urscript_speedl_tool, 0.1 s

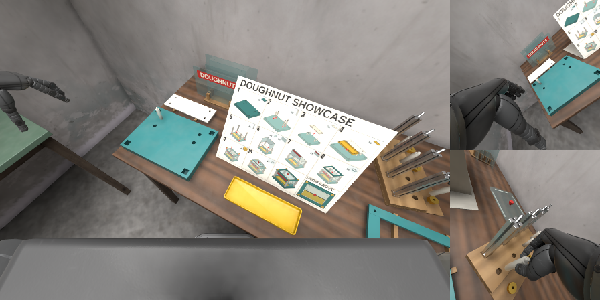R 626 439 154, 0 100 1, -6 -1 100, 4, tips 12 26 104, 13 48 105, 6 37 57, -8 34 50, -18 33 46. L -410 278 273, 0 100 0, -42 0 -91, 81, tips 13 10 103, 18 -89 104, 3 -90 105, -11 -90 102, -24 -88 86. Base. Head 0 58. Camera 576, 0 85 52, 100 0 0

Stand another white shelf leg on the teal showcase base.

speedl(in_tool([-0.002, 0.004, -0.236, 0.00, 0.00, -0.03]), a=5) # right
rq_move(255) # right
set_thumb([0.000, 0.000, 0.000]) # right
set_index([0.000, 0.000, 0.000]) # right
set_middle([0.000, 0.000, 0.000]) # right
set_ring([0.000, 0.000, 0.000]) # right
set_little([0.000, 0.000, 0.000]) # right
speedl(in_tool([0.000, 0.000, 0.000, 0.00, 0.00, 0.00]), a=5) # left
rq_move(0) # left
set_thumb([0.000, 0.000, 0.000]) # left
set_index([0.000, 0.000, 0.000]) # left
set_middle([0.000, 0.000, 0.000]) # left
set_ring([0.000, 0.000, 0.000]) # left
set_little([0.000, 0.000, 0.000]) # left
set_base([0.000, 0.000, 0.00])
set_head([0.00, 0.00])
